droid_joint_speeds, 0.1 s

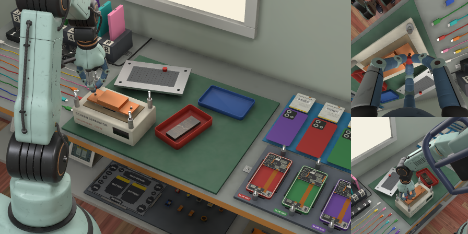R joints -23 10 117 -6 45 -4, 362 159 131, 1 0 -100, 86 51 1, 12, tips 0 -15 146, 12 6 146, -11 7 146. Torso joints 236. Base. Camera -679 -787 1222, 63 40 -66, 52 -85 -2

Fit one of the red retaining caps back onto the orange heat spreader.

[0.00, 0.04, 0.03, -0.01, -0.07, 0.01, 1.00, 0.000, 0.000, 0.000, 0.000, 0.000, 0.000, 0.000, 0.000, 0.000, 0.000, 0.000, 0.000, 0.00]
